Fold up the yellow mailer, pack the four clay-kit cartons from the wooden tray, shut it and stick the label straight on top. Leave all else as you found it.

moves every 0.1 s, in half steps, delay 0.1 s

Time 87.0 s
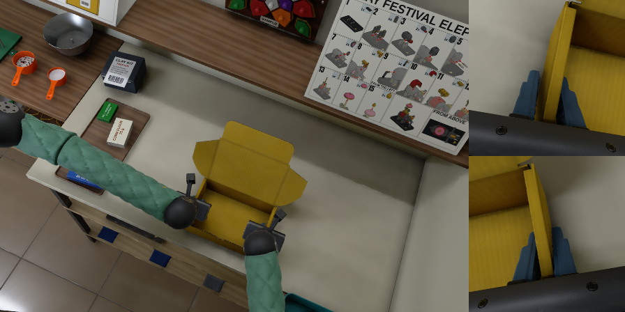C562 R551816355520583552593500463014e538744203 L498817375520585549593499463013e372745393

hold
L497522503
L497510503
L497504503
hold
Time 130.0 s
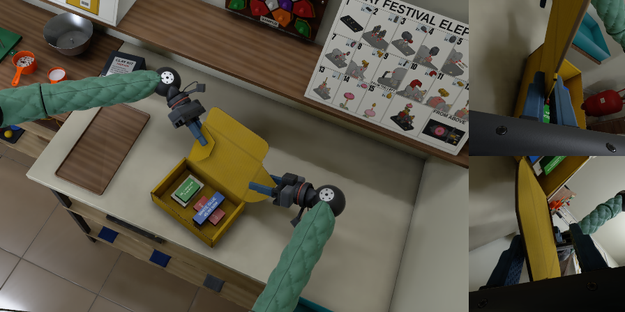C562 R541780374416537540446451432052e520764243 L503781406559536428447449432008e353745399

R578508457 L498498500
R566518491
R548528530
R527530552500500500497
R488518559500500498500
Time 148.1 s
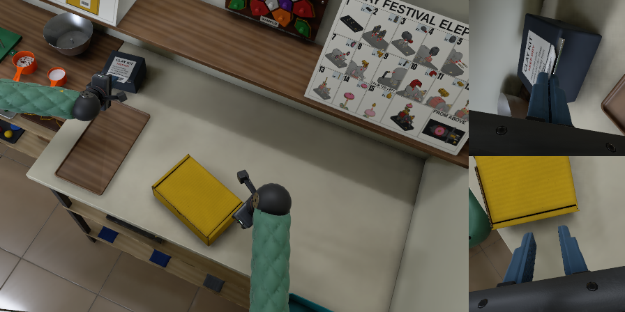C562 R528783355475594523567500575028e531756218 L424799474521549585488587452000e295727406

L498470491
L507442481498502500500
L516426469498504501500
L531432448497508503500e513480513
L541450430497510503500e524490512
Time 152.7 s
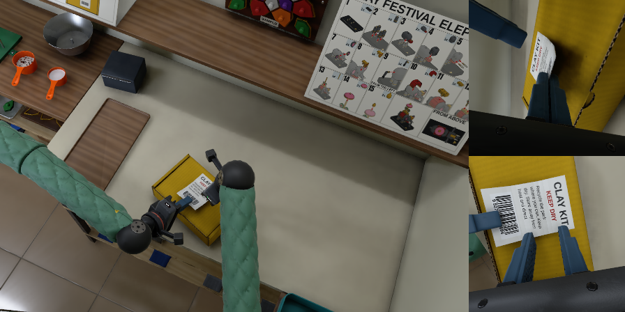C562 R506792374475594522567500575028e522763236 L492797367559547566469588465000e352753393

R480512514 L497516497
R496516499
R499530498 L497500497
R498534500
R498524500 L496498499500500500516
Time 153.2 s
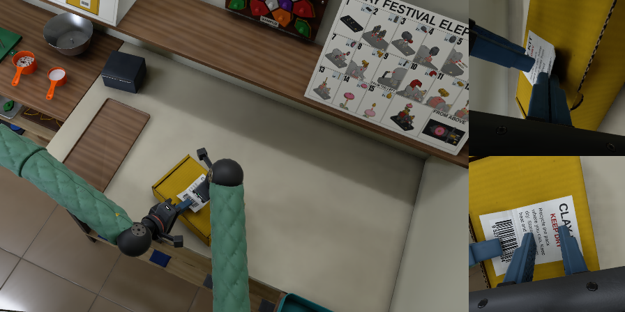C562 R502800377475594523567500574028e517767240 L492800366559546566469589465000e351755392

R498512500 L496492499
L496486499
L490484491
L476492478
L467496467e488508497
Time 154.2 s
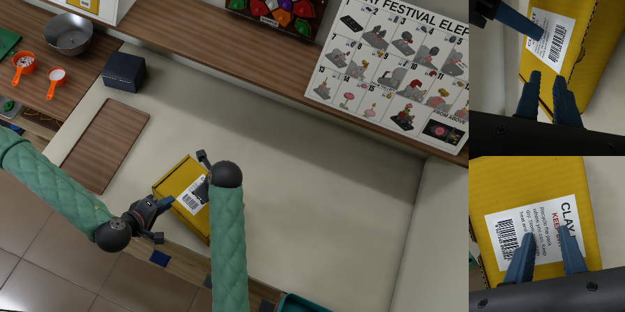C562 R500799375475594523567500574028e517768238 L475790368555557561462582458016e337748399

R464510463 L425448610482500516500e409418557
R482526479 L426454612482500516500e410416549
R495524495 L428460615484500517500e412416543
R499506498 L434462608484500515540e422418535
R499484498 L457474570489500510540
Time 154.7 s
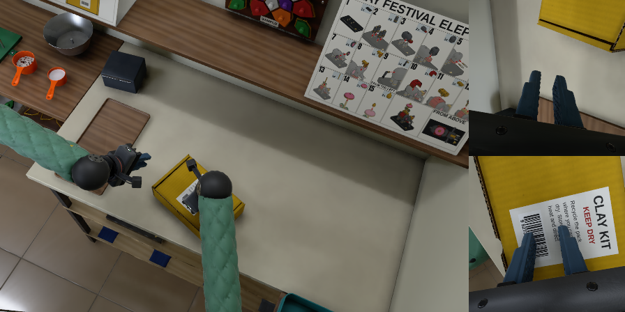C562 R495801370475594523567499574028e516770233 L458780394547571552452570447016e318731409

R503460495500500502540 L484488523495500503540
R522440468500500500540 L499496498500500500540
R540436435500500500540 L501496494502498500540
R549440415500500500540 L501496494502498500540
R549442415500500502540 L501496496500500500536
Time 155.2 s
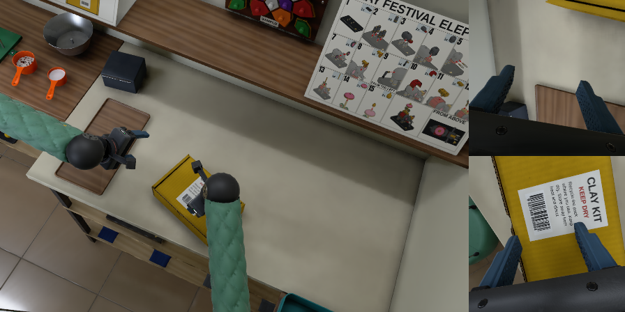C562 R502789360475594523568500574070e522764223 L454778400545574550451567445095e311724412

R547442421500498502539 L499498498
R549442421e529466439
R549444423500500500500e527466439
R546448427e526464442
R528464451e516476467
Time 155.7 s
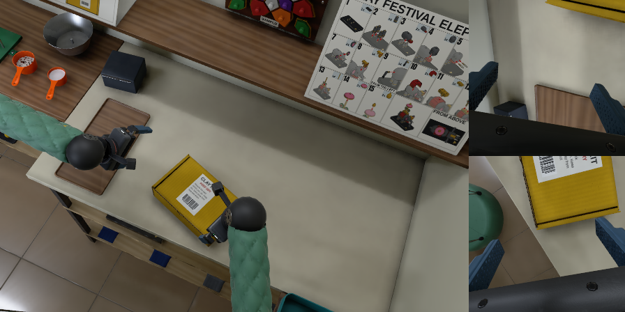C562 R515775340475594523567500574109e531755204 L454778400545574550450567445110e311724412

R508484481
hold
hold
hold
hold
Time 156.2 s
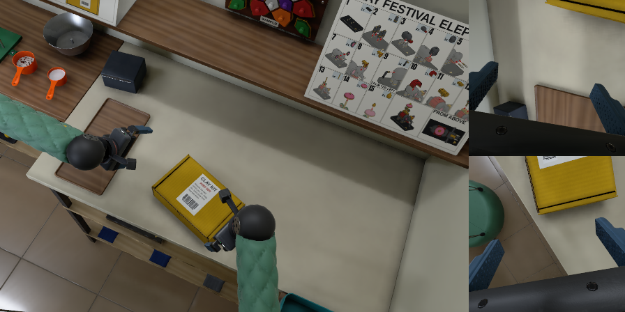C562 R516773338475594523567500574109e531754202 L455778400545574550450567445110e311724412

hold
R496496499
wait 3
L531506489485476492460
L565514476473450483460
L586518467466438480460
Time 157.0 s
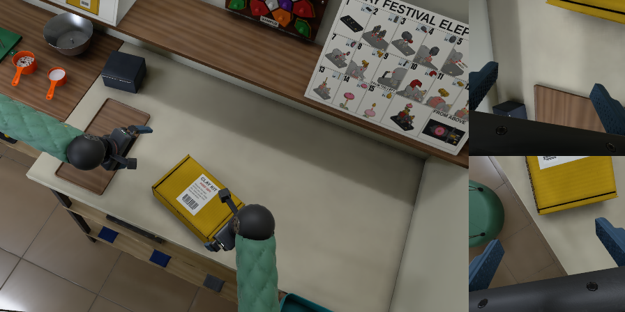C562 R516773338475594523567500574109e531754203 L456779399543575550455566440110e313726411

L583518468466438480460
L582518468464436479472e606574451
L577518469464438479500e601568448
L577516471466438480500
L577518469466438480500
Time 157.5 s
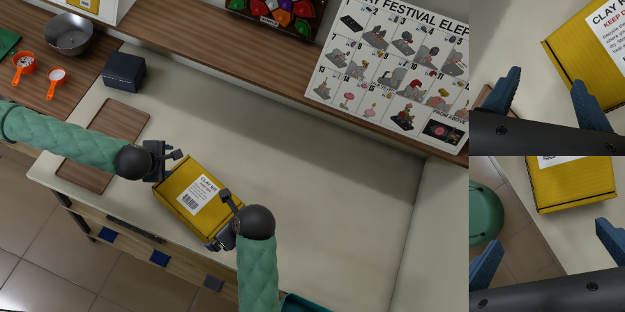C562 R516773338474594523567500574109e531754203 L480785391530585544514542410044e344750397

L582516468464438479500
L579518471466440480500
L570522475470446481500e577544434
L559530477475454484500
L541538485482468488500
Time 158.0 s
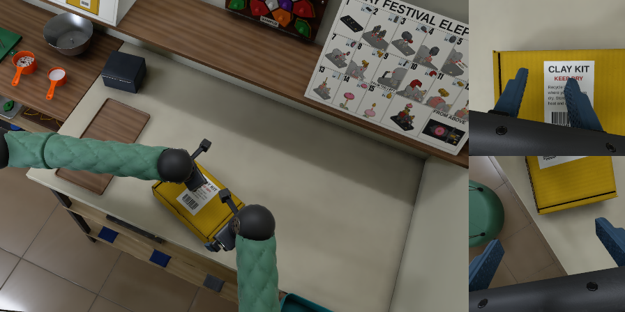C562 R516773338474594523567500574109e531754203 L501791384525592532564509424044e365763379

L525548489490478491500
L511546496495490495500
L503534497
L498516501500500500500
L496504499
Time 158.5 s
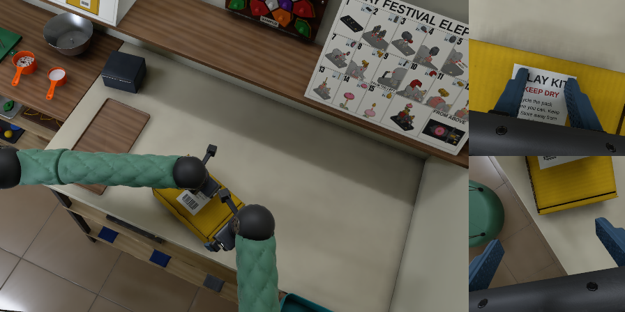C562 R516773338475594523567500574109e531754203 L506801382525593528574500433044e367768373

L496490499
L491478494
L473476473
R496496499 L455490455e474512496
L462512462e477512493
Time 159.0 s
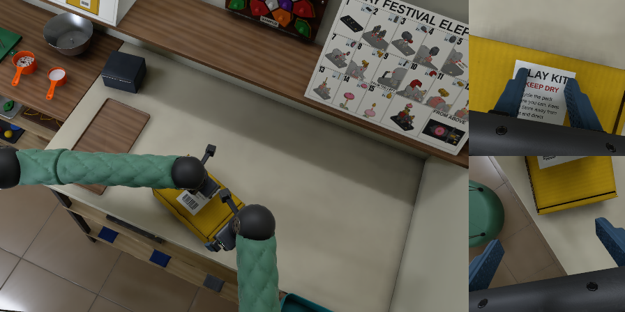C562 R516774338474594523567500574109e531754203 L503798378525593528574500433044e364769373

L481526483
L495522497
L498506500
L498490500
L493478494
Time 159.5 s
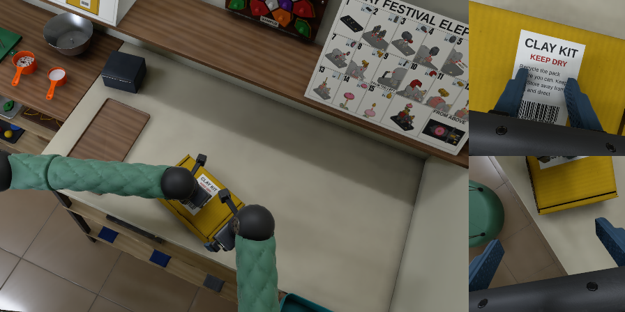C562 R516773337475594523567500574109e531754203 L499801375525593528574500433044e361770372

L473476473
L455490455
L462514462
L483526484
L495522495
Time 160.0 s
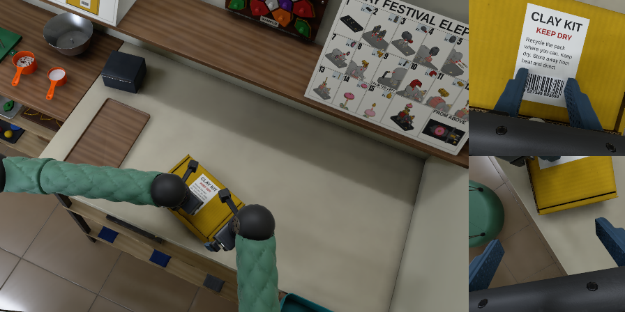C562 R516773337475594523567500574109e531754203 L493801368525593528574500433044e356774370

L498504500e507496504
L497484497
L490458500500500500540
L456432514500500500540
L417424532500500500540
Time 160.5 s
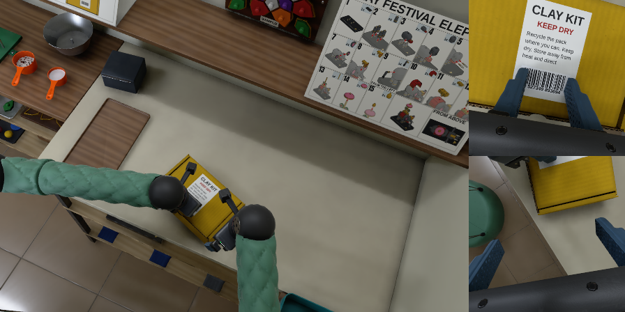C562 R516774338474594523567500574109e531754203 L492797368525593528574500433044e354772372

L396422541500500500540e422476545
L391422542500500500537e419472547
L393422545
L402430541
L437452524
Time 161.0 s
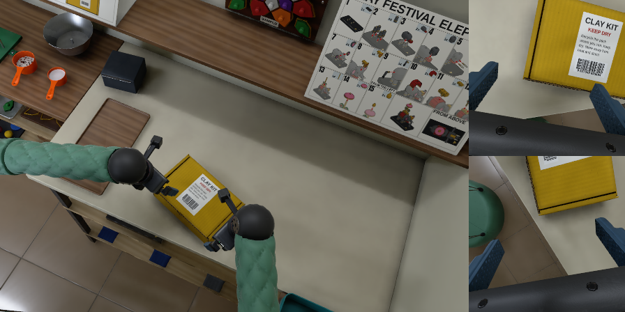C562 R516773338475594523567500574109e531754203 L466777378526592528574500433110e332766383

hold
L496496499
hold
hold
hold
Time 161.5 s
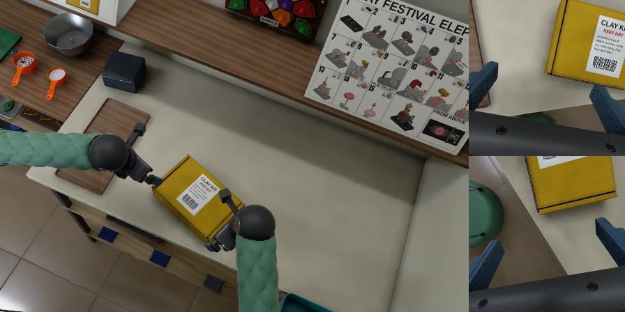C562 R516774338474594523567500574109e531754203 L461773380525593528574500433110e330765384

L494498501
L494498501
hold
hold
hold
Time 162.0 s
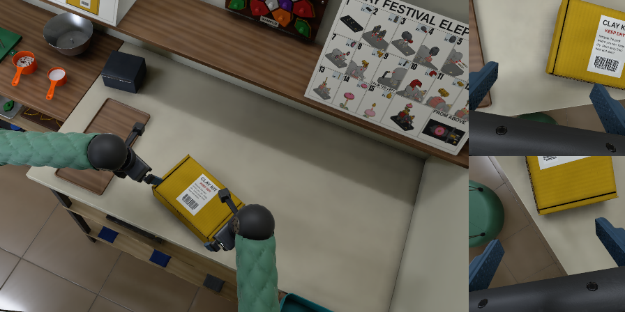C562 R516773338475594523567500574109e531754203 L460773380525593528574500433110e330765384

hold
hold
hold
hold
hold
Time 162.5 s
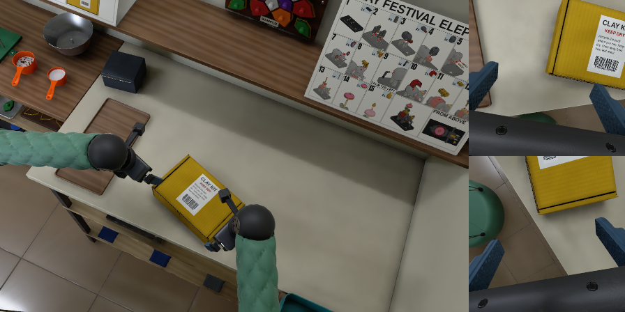C562 R516773338474594523567500574109e531754203 L461773380525593528574500433110e330765384

hold
hold
hold
hold
hold
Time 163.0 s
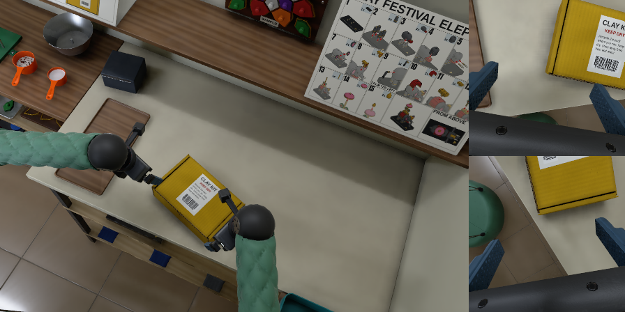C562 R516773338474594523567500574109e531754203 L460773380525593528574500433110e330765384

done
